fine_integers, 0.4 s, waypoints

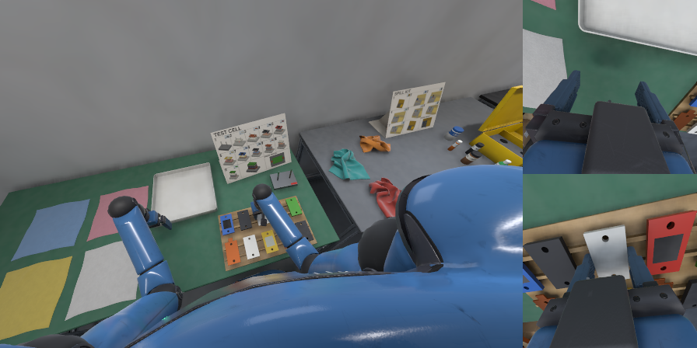R 423 -125 830, 0 0 -100, -3 -100 0, 56. L 464 336 908, 0 0 -100, -1 -100 0, 94. Base. Head -17 54. Camera 100 -22 1657, 55 -17 -81, -30 -95 0
42327,-12455,83030,-31409,523,-71,5559,46433,33645,90754,-31412,158,-28,9400,0,0,0,-3015,9506

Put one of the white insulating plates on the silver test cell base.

42308,-12555,85167,-31404,524,-90,5259,46514,33699,90670,-31384,241,-224,9400,-5,-31,-2,-3028,9505
